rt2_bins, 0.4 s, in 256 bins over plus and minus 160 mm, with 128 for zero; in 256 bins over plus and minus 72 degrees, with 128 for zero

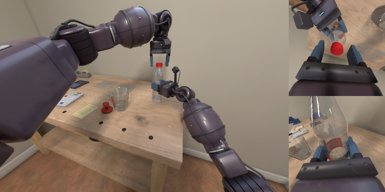R 836 133 112, 50 87 -2, 87 -50 0, 55. L 836 131 228, 0 -3 -100, -26 97 -2, 66. Camera 316 30 338, 82 29 -50, 33 -94 0

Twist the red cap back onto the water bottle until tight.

0 128 128 128 128 128 128 1 128 128 137 128 128 128 76
